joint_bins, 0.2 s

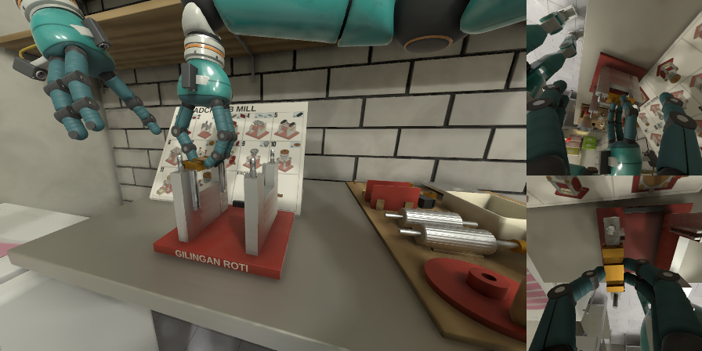R joints 98 36 -65 74 -84 95 5, 520 -38 143, -2 10 -100, -58 -81 -7, 21, tips 0 -19 145, 12 18 146, -12 18 146. L joints 91 41 -49 67 -75 98 33, 532 68 196, -13 -41 -90, 96 -29 -1, 126, tips 0 75 146, 12 -74 147, -12 -74 147. Torso joints 481. Base. Head -20 14. Camera 196 -32 187, 91 -33 -24, -34 -94 0

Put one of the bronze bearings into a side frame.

132 120 124 114 129 138 124 12 128 128 128 128 128 128 128 128 128 128 128 128 128 128 128 128 254 128 128 128 128 128 128 128 128 128 128 128 128 128 128 128
